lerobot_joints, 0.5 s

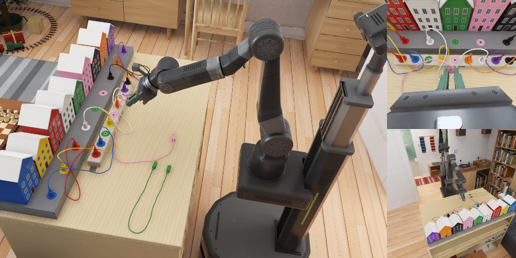R joints -6 23 92 -5 24 3, 640 -14 992, 65 3 -76, 10 -99 4, 12. Torso joints 363. Base. Camera 299 1066 1962, 6 -71 -70, -99 -15 7
{"j1.pos": -5.8, "j2.pos": 23.3, "j3.pos": 92.1, "j4.pos": -4.7, "j5.pos": 24.3, "j6.pos": 2.8, "grip.pos": 11, "t1.pos": 362.5, "forward.pos": 0.0, "left.pos": 0.0, "turn_left.pos": 0.0}

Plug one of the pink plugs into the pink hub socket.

{"j1.pos": -3.1, "j2.pos": 35.0, "j3.pos": 83.7, "j4.pos": 2.2, "j5.pos": 21.3, "j6.pos": -3.3, "grip.pos": 0, "t1.pos": 362.5, "forward.pos": -0.1, "left.pos": -0.1, "turn_left.pos": 0.0}
